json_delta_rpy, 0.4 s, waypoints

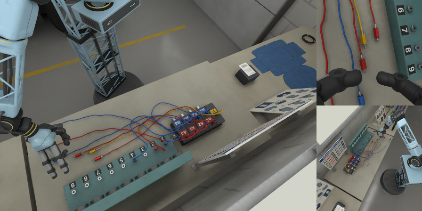R 386 -680 124, 44 5 -90, 68 -67 29, 22, tips 0 -24 158, 30 125 157, 0 22 160, -30 124 157. Base. Camera 796 -588 907, -19 40 -89, 84 54 6

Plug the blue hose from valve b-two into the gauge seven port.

{"arm": {"position": {"x": -45.6, "y": -60.2, "z": -20.3}, "rotation": {"roll": -8.4, "pitch": 24.5, "yaw": 10.2}, "thumb": {"thumb_x": 0.0, "thumb_y": 0.1, "thumb_z": 0.1}, "index": {"index_x": 0.0, "index_y": 0.0, "index_z": 0.1}, "middle": {"middle_x": 0.0, "middle_y": 0.3, "middle_z": -0.1}}}
